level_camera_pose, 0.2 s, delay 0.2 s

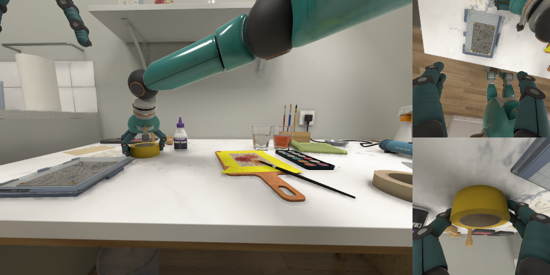R -219 112 486, -26 82 50, -89 0 -47, 89, tips 0 -56 145, 12 51 147, -12 50 146. L -288 -138 255, 0 100 0, 99 0 14, 126, tips 0 75 145, 12 -74 147, -12 -74 147. Camera 885, 0 14 99, 100 0 0
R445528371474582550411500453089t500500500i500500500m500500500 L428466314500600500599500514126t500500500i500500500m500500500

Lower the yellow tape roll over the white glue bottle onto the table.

R445524372473582550412500453074t500511500i500491500m500491500
